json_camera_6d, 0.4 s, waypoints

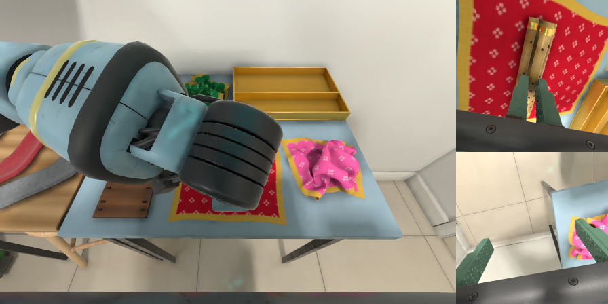R 364 40 212, 0 58 81, -100 0 0, 110. L 4 41 366, 0 18 98, 0 -98 18, 11. Base. Head 0 54. Camera 362, 0 -58 -81
{"right": {"position": [0.364, 0.040, 0.212], "rotation": [-0.001, 0.815, -0.580, -1.000, 0.000, 0.002], "gripper": 0.110}, "left": {"position": [0.004, 0.041, 0.366], "rotation": [-1.000, 0.005, 0.003, -0.005, -0.984, 0.179], "gripper": 0.011}, "base": [0.000, 0.000, 0.000], "head": [0.002, 0.950]}

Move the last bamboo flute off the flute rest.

{"right": {"position": [0.364, 0.040, 0.212], "rotation": [-0.001, 0.815, -0.580, -1.000, 0.000, 0.002], "gripper": 0.110}, "left": {"position": [0.003, 0.045, 0.373], "rotation": [-1.000, 0.004, 0.004, -0.004, -0.984, 0.180], "gripper": 0.009}, "base": [0.000, 0.000, 0.000], "head": [0.001, 0.950]}
